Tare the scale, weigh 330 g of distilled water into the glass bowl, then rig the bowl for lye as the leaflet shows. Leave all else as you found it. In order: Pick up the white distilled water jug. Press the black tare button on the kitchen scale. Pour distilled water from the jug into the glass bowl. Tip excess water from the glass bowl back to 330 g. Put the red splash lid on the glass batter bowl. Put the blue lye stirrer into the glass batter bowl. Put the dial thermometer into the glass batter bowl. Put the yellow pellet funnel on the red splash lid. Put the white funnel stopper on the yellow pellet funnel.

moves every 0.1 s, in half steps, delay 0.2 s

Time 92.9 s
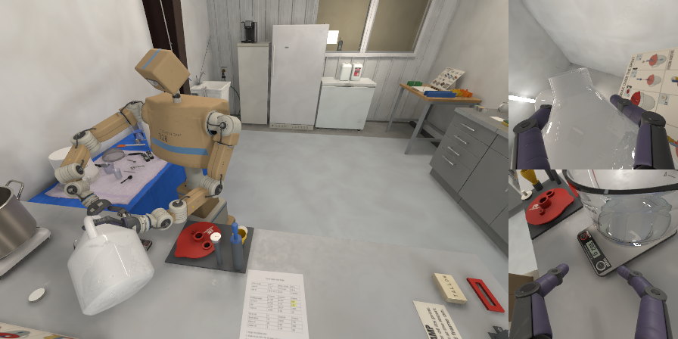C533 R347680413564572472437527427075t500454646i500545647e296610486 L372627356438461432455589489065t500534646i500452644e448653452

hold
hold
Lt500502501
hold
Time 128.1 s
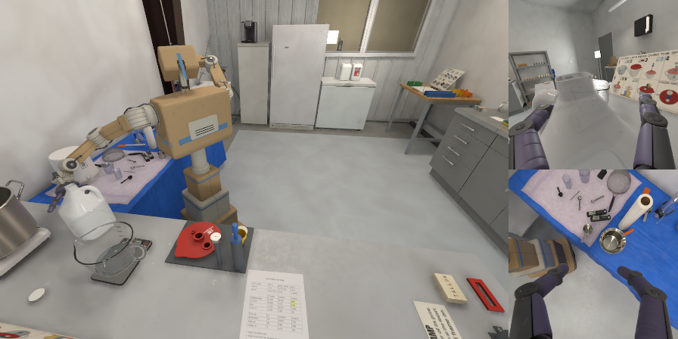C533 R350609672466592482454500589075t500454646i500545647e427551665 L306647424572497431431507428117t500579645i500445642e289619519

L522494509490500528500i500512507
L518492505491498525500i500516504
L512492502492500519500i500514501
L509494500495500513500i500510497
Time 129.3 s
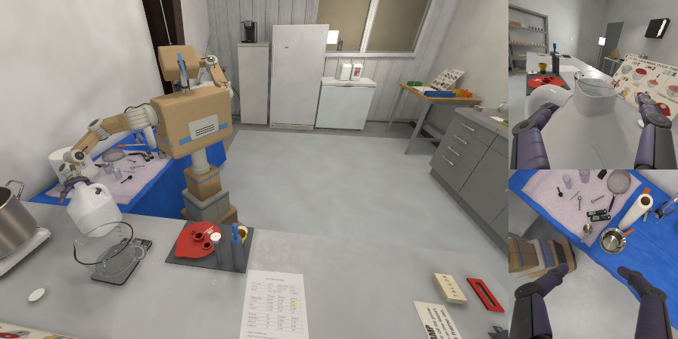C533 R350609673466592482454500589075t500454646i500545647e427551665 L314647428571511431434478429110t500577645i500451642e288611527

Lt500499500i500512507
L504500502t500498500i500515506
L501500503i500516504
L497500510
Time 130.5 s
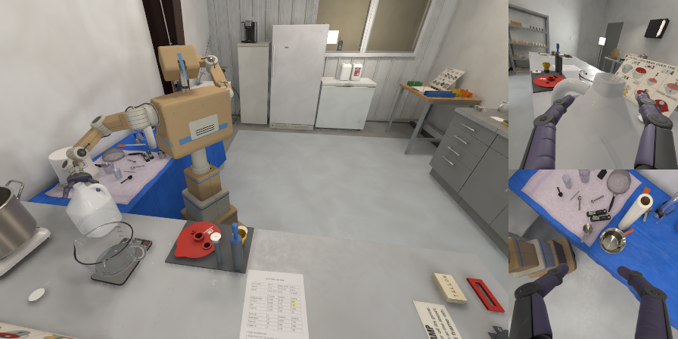C533 R350609673466592482454500589075t500454646i500545647e427551665 L311647437571511430433478429097t500576645i500462653e289608533

L501496503
Lt500501500
hold
hold
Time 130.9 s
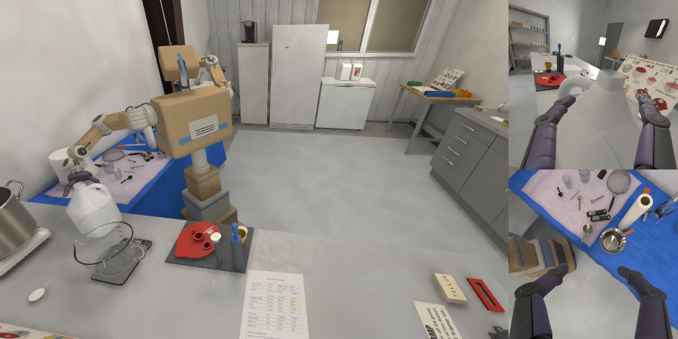C533 R350609673466592482454500589075t500454646i500545647e427551665 L310647440571511430434478429097t500578645i500464653e290607535

hold
L504498500
hold
hold
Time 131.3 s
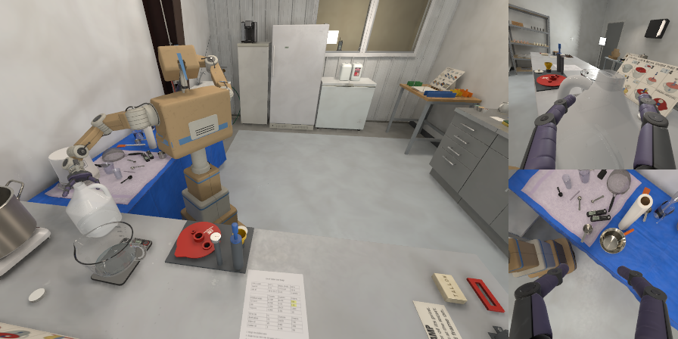C533 R350609673466592482454500589075t500454646i500545647e427551665 L310647440571511431434478429098t500578645i500464653e290607535

L502498501
hold
hold
L494496515t500488501i500511494
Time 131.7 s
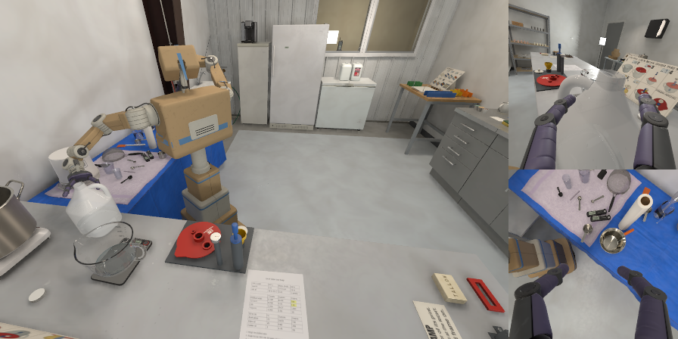C533 R350609673466592482454500589075t500454646i500545647e427551665 L310647440571511431434478429098t500578645i500464653e290607535

L482494529501500503500t500484501
L466486543502500514500t500487500
L454476548502500526500t500486499
L452472545505500534500t500485500
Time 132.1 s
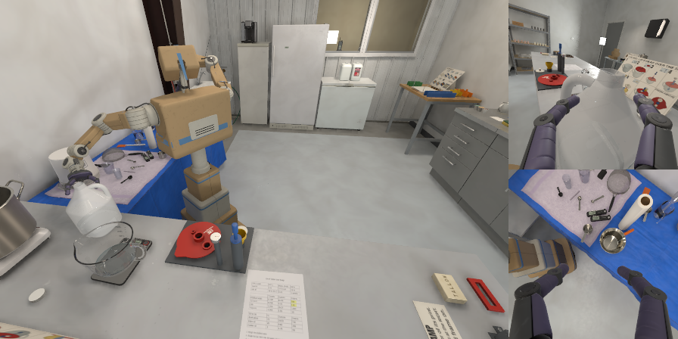C533 R350609673466592482454500589075t500454646i500545647e427551665 L308647443571512431434478429078t500567647i500473648e290606536

L456472536507498538500t500484500
L463472532509496539500t500485500
L470476532510496537500t500488500
L473480531513496536500t500488500
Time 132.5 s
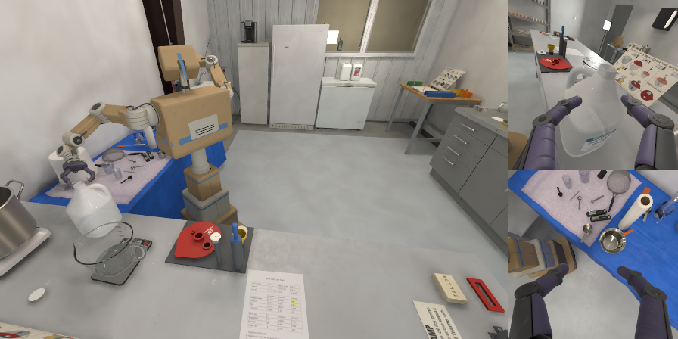C533 R350609673466592482454500589075t500454646i500545647e427551665 L298643452566530431440466427057t500549646i500475647e290591540

L475484530514494537500t500488500
L480488530515492535500t500495500i500501500
L484490530515490535500t500496499i500509498
L487492529516488533500t500495500i500500499
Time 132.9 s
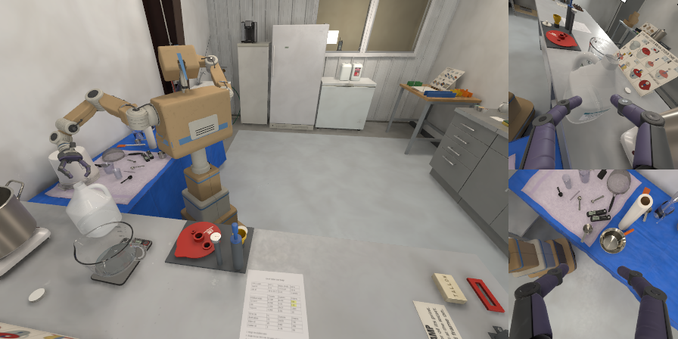C533 R350609673466592482454500589075t500454646i500545647e427551665 L291640458558552437453459422041t500533646i500475647e292574541

L490494531516488533500t500494499i500505499
L494498529517486532500t500497500i500496501
L494498529518484530500
L495500527518482530500i500496501
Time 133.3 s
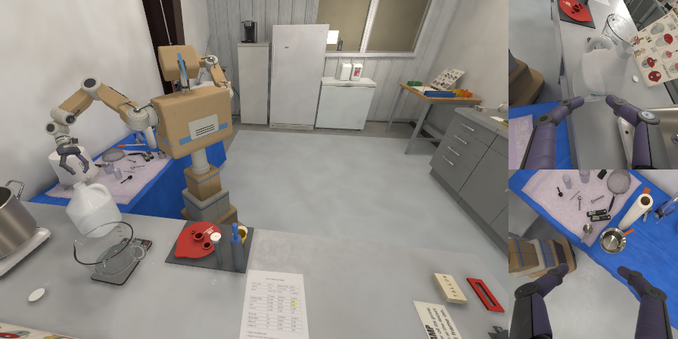C533 R350609673466592482454500589075t500454646i500545647e427551665 L287639465547571448469458414031t500526646i500479646e296559537

L496500525519480528500
L496500525519478528500
L497500523518478525500
L497502523518476525500
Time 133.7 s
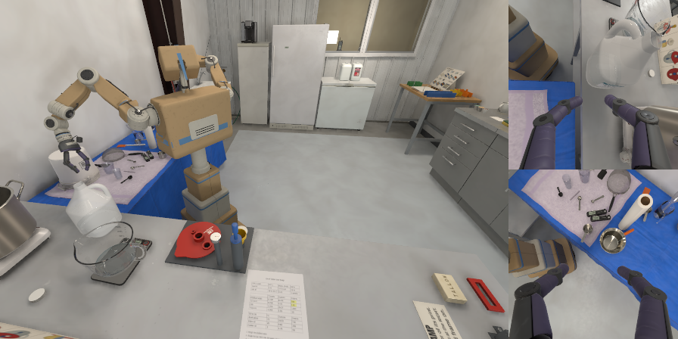C533 R350609673466592482454500589075t500454646i500545647e427551665 L285640471536586464489465407033t500526646i500476647e301548531

L495500522519474524500
L493498521517472523500
L492498520516472522500
L490496519514472521500
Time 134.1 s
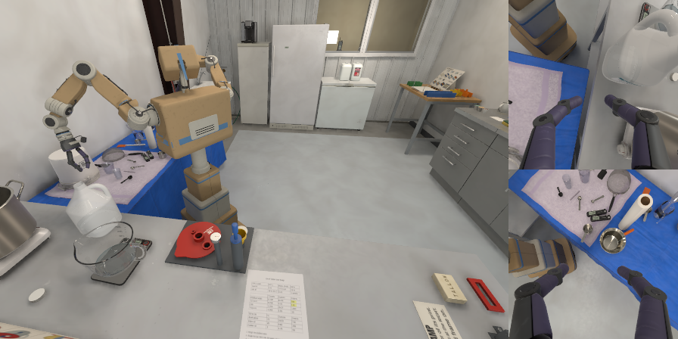C533 R350609673466592482454500589075t500454646i500545647e427551665 L284641477525595481510478403034t500526646i500475647e305540522

L491494518513472518500e520478458
L492494511510478515500
L496496507507484508500
L500496504504492505500
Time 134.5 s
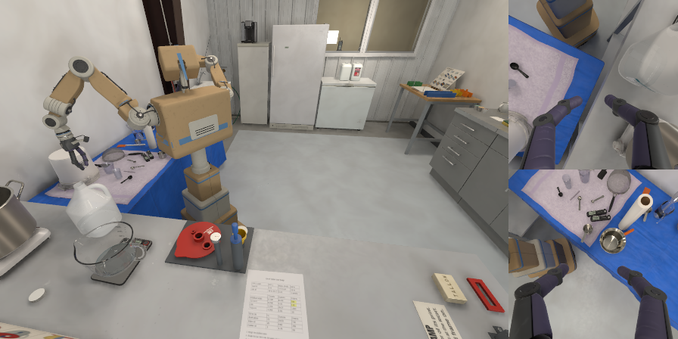C533 R350609673466592482454500589075t500454646i500545647e427551665 L281641481513599495532491406034t500526646i500475647e309534514

L501496503
hold
hold
hold
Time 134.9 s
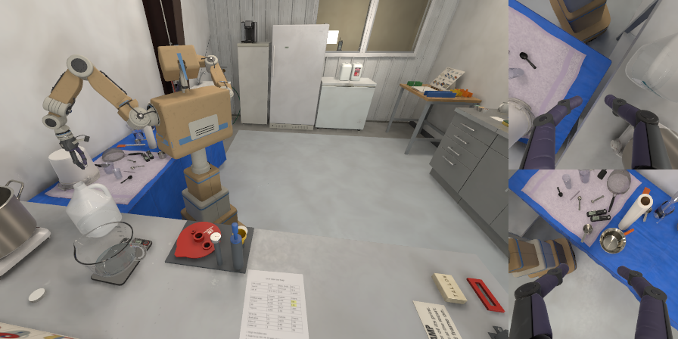C533 R350609673466592482454500589075t500454646i500545647e427551665 L280641483509600499539496408034t500526646i500475647e310533511

R503488499e487504502 L503488499e492500516
R503472499e481500506 L503472499e485490528
R503456499e478486504 L503456499e483478532
R505446498e481466497 L504444500e487470529
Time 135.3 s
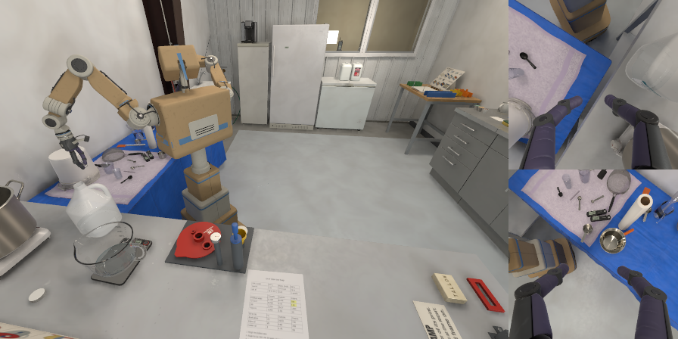C533 R350608673465592482454500589075t500454646i500545647e426551665 L280640482509600499539496408034t500526646i500475647e310533512

R505446498e486456493 L504444500e491468527
R505450498e492454494 L504448497e490470519
R505454498e494456495 L503452499e489470517
R505458498e495458497 L502456501e487472516
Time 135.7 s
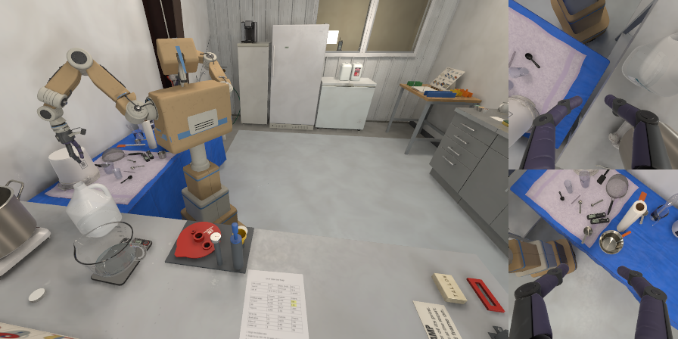C533 R350598673465592482454500589075t500454646i500545647e424545665 L280630483509600499539496408034t500526646i500475647e308527518

R503460499e496460500 L502460501e484476517
R503472499e497468505 L503470499e480484517
Le484498514
L504494500
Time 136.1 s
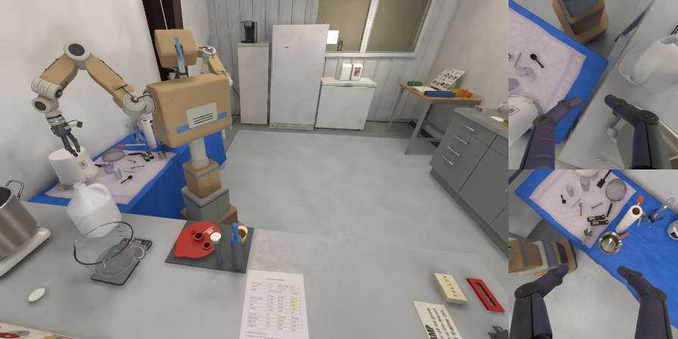C533 R350590673466592482454500589075t500454646i500545647e423536665 L279622482509600499539496408034t500526646i500475647e305521521

hold
R505494498
hold
B499500501
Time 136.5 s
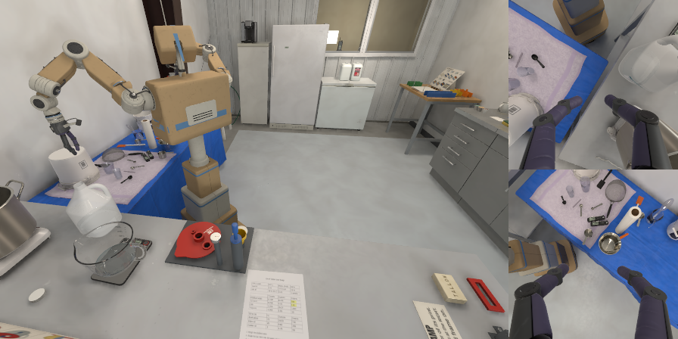C533 R350588673466592482454500589075t500454646i500545647e424534666 L279620483509600499539496408034t500526646i500475647e303521522

B494501509
B486503523
B476504538
B467505552
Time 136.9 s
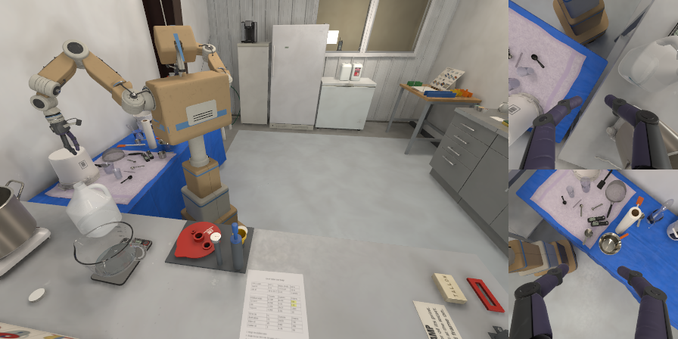C533 R349588672466592481453500588075t500454646i500545647e423534665 L281620481509600499540496408034t500526646i500475647e304521521

R509496489 B460506562
B454506571
B451506576
B452506576
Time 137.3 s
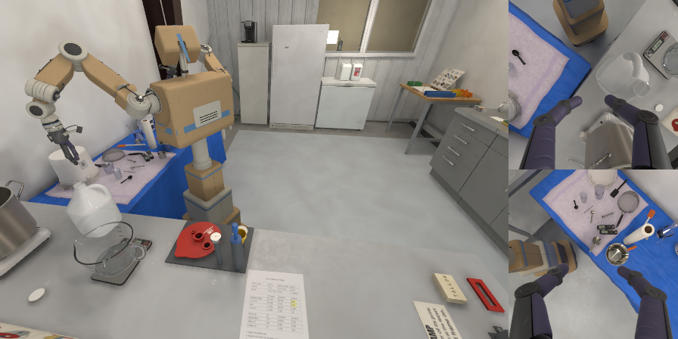C533 R342588653468592477442500581075t500454646i500545647e417534657 L300620454509600501552496415034t500526646i500475647e318521497

B454506572
B457506567
B464505556
B472505544
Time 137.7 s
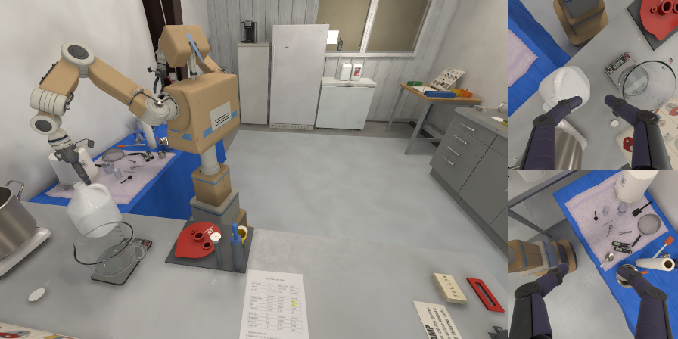C533 R336588621474592471426500567075t500454646i500545647e407534641 L337620419509600503569496428034t500526646i500475647e345521465

B482503528
B492501513
hold
hold
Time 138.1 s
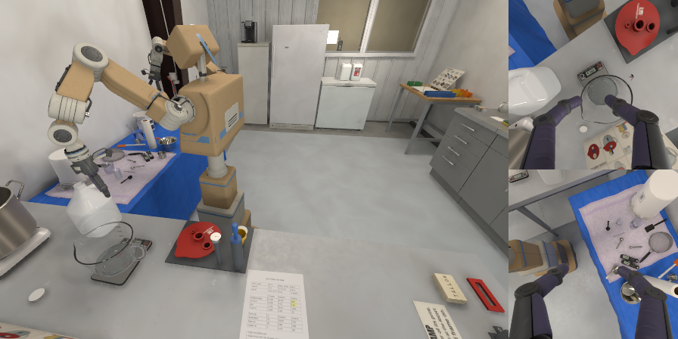C533 R336588602478592468418500557075t500454646i500545647e403534630 L363620401508600504578496437034t500526646i500475647e364521448

hold
L509498496
hold
hold
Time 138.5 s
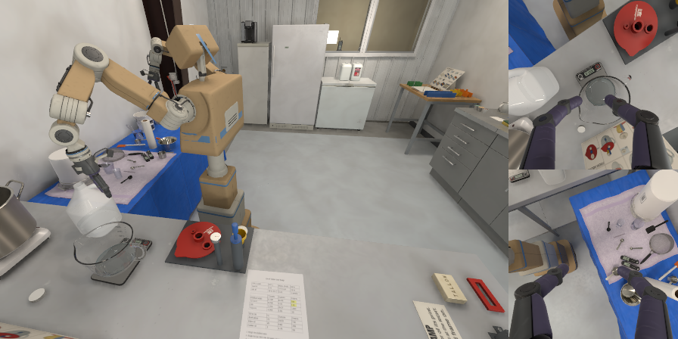C533 R335588602479592468417501556075t500454646i500545647e403534630 L363620401509600504578496438034t500526646i500475647e365521447

hold
hold
R504498502 E507500
E524500
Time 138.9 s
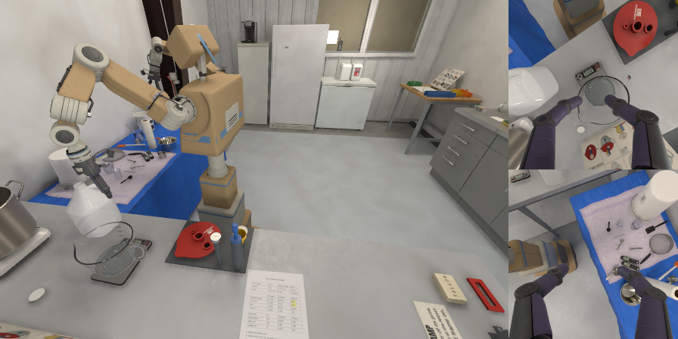C533 R335588602478592468417500556075t500454646i500545647e403534631 L363620401508600504578496438034t500526646i500475647e365521447

E552500
E583501
E613501
E638502
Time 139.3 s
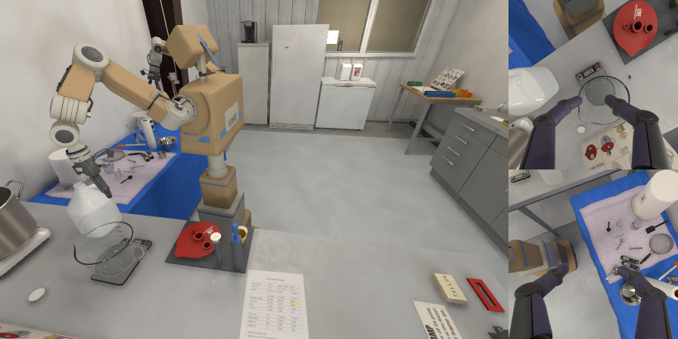C533 R335588602478592468417500556075t500454646i500545647e403534631 L363620401508600504578496438034t500526646i500475647e365521447

E656502
E666502
E667502
E658501
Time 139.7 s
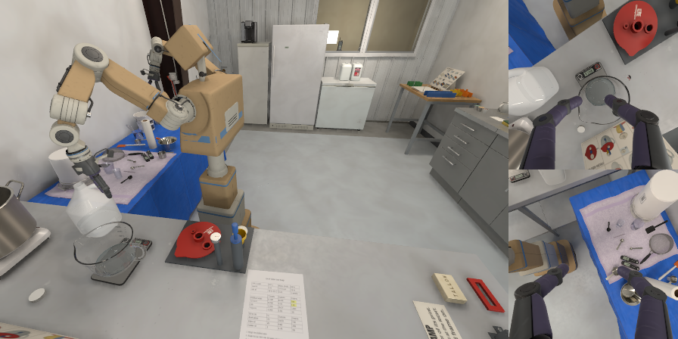C533 R335588602478592468417500556075t500454646i500545647e403534631 L363620401508600504578496438034t500526646i500475647e365521447

E642501
E618501
E588501
E554501
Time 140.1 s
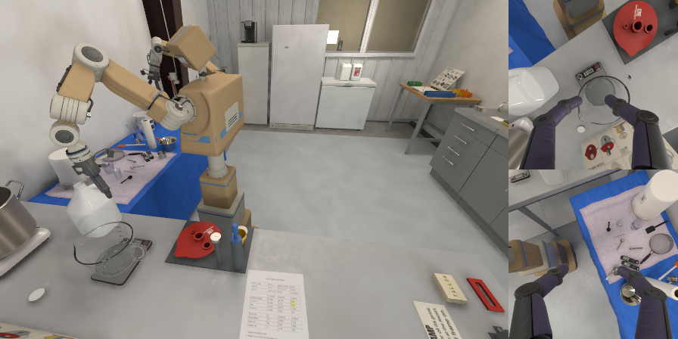C533 R335588602478592468417500556075t500454646i500545647e403534631 L363620401508600504578496438034t500526646i500475647e365521447

hold
hold
hold
hold
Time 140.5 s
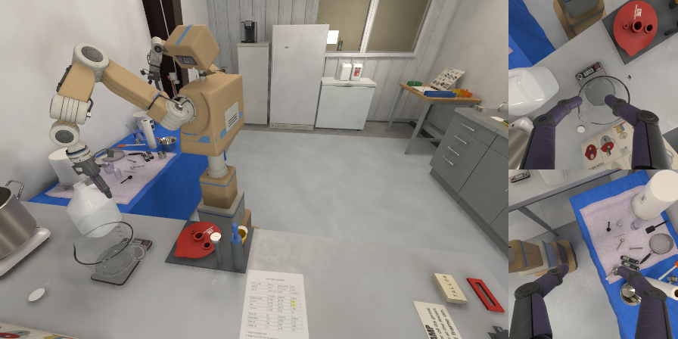C533 R335588602478592468417500556075t500454646i500545647e403534631 L363620401508600504578496438034t500526646i500475647e365521447

hold
hold
L510504493500496504500
L521512484504492509500
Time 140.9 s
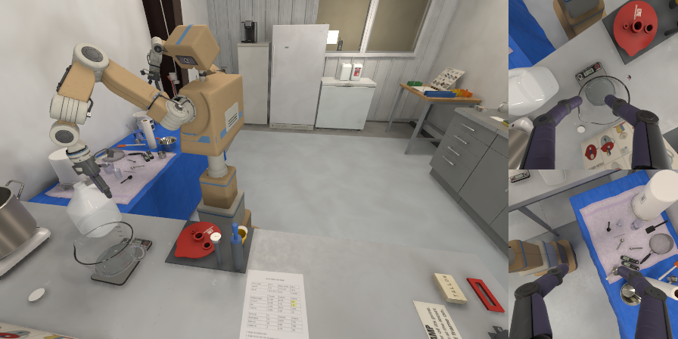C533 R335588602478592468417500556075t500454646i500545647e403534631 L363620401508600504578496438034t500526646i500475647e365521447

L534522468505486516500
L542532454507482522500
L547538448507478526500
L551540446507476529500
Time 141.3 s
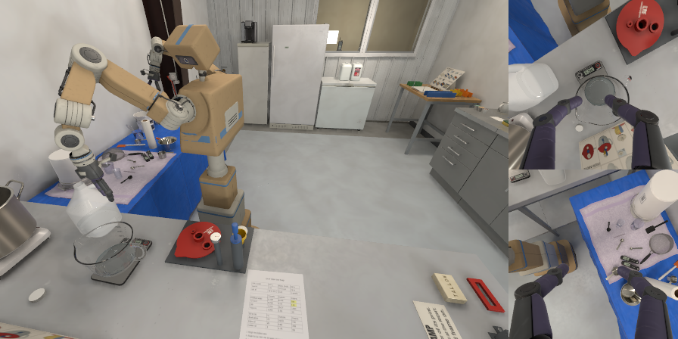C533 R335588602478592468417500556075t500454646i500545647e403534631 L366623398502600506581502442034t500526646i500475647e367521440

L549540447507476529500
L548542450507476526500
L543546453505478523500e551554413
L538552459505482518500e532572424
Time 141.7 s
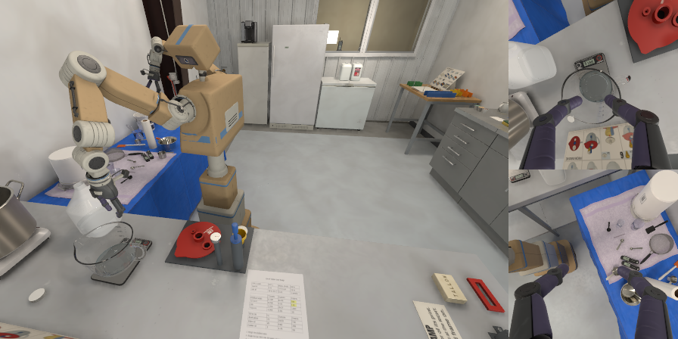C533 R335588602478592468417500556075t500454646i500545647e403534631 L375631386481598511587522457034t500526646i500475647e378525417

L525548472503488512500e514568448
L512544482500494507500e510552465
L505536490
L504528495
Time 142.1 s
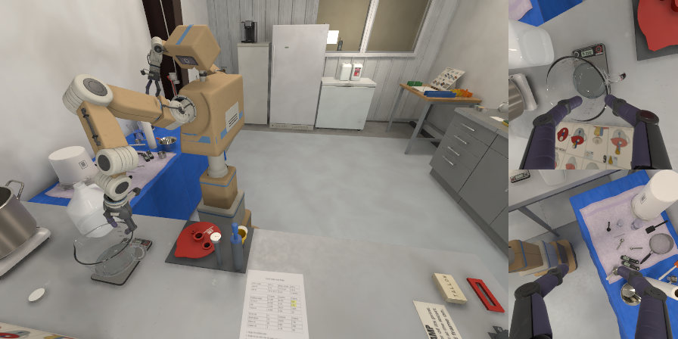C533 R335588602478592468417500556075t500454646i500545647e403534630 L382642377467594512589535469034t500526646i500475647e386538402

L503518498
L503510498
L503504498500500500500
hold
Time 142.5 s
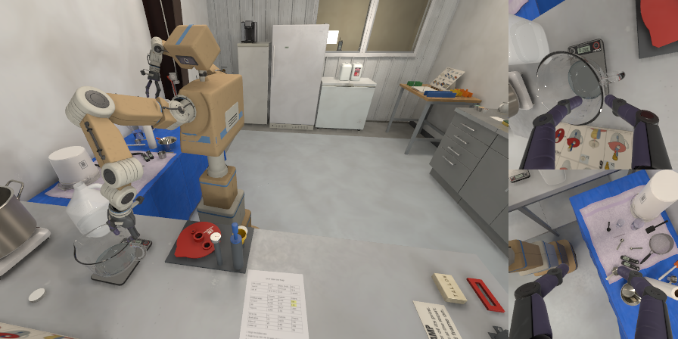C533 R335588602478592468417500556075t500454646i500545647e403534631 L382649376466593512588536470034t500526646i500475647e387543398

hold
hold
L504504502
L504514502
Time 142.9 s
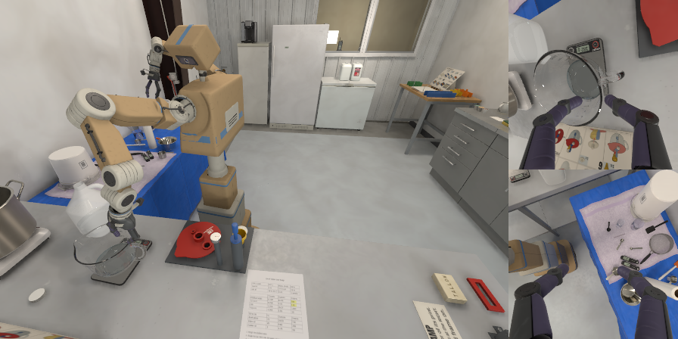C533 R335588602478592468417500556075t500454646i500545647e403534631 L382650375466593512588536470034t500526646i500475647e387544397

L504530502
L503542501
L502546499
L498546501
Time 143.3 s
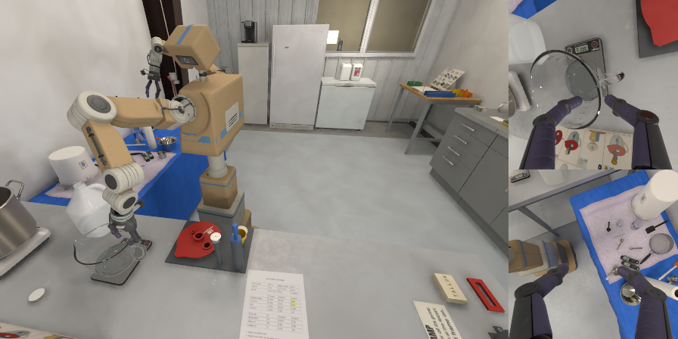C533 R335588602478592468417500556075t500454646i500545647e403534631 L382653375466593512588536470034t500526646i500475647e388546396

L498542504
L497540502
L497536502
L498532504
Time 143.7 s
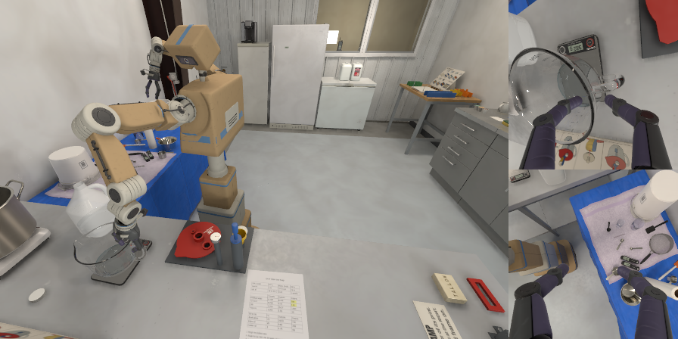C533 R335588602478592468417500556075t500454646i500545647e403534631 L381663375466593512588536470034t500526646i500475647e390553393

L499528506
L499526506
L500524504
L500520504
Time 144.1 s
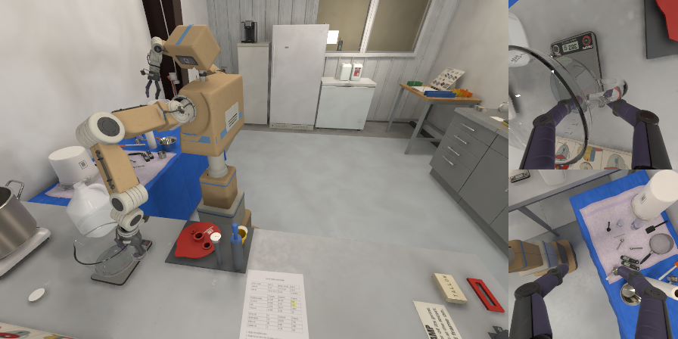C533 R335588602478592468417500556075t500454646i500545647e403534631 L380671376466593512588536470034t500526646i500475647e392558391

L502514503
L501506502
hold
hold
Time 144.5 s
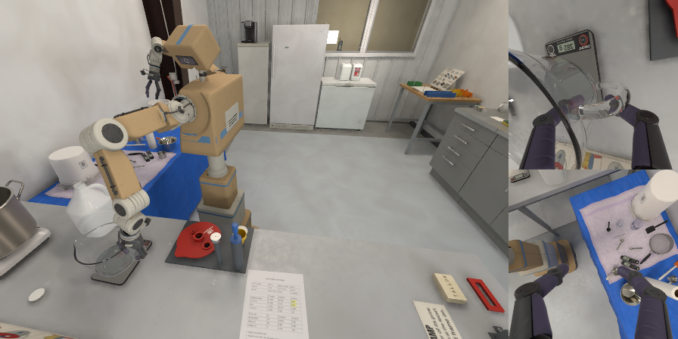C533 R335588602478592468417500556075t500454646i500545647e403534631 L380676376466593512588536470034t500526646i500475647e394561390

hold
L503498501t500496500i500505500
L503500501
L502502503t500496500i500505500
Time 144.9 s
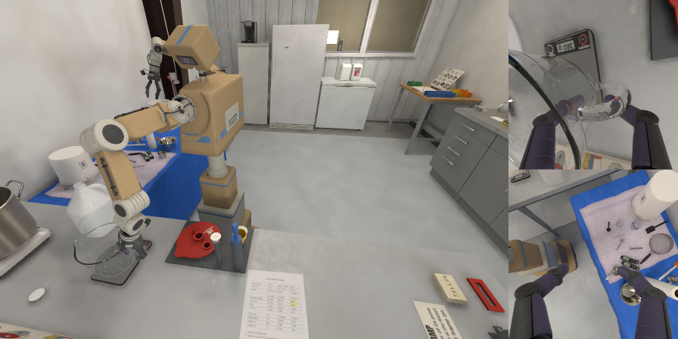C533 R335588602478592468417500556075t500454646i500545647e403534631 L380677376466593512588536470034t500526646i500475647e394562390

L502504503t500499500i500502499
L502506503t500495499i500508498
L501508502t500497500i500502500
L501506502t500497499i500506499
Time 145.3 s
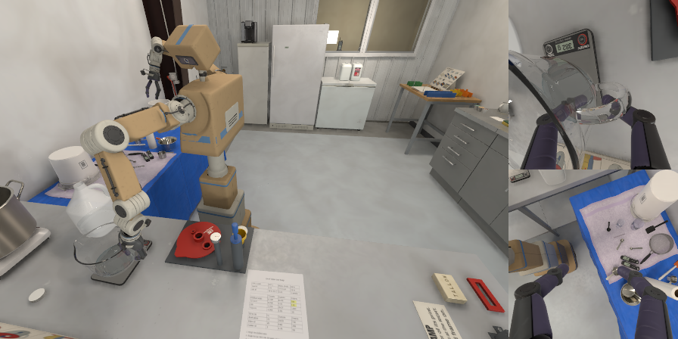C533 R335588602478592468417500556075t500454646i500545647e403534631 L380678376466593512588536470024t500521646i500480647e394562390

L501504502t500500501i500498501
hold
hold
hold
